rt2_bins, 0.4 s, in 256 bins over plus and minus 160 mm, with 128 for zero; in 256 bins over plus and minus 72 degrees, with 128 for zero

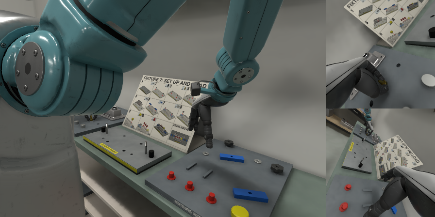R 400 -301 155, 0 0 -100, 73 68 0, 96, tips 15 -12 123, 21 106 124, 4 106 125. L 563 359 33, 0 0 -100, -90 44 0, 5, tips 15 -32 123, 16 -60 125, 6 -44 70. Base. Camera -76 -456 355, 84 49 -25, 51 -86 4

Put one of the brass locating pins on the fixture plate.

0 128 128 128 128 128 128 0 128 128 128 128 128 128 128 128 128 128 127 137 128 128 128 255 128 128 128 128 128 128 128 128 125 128 128 128
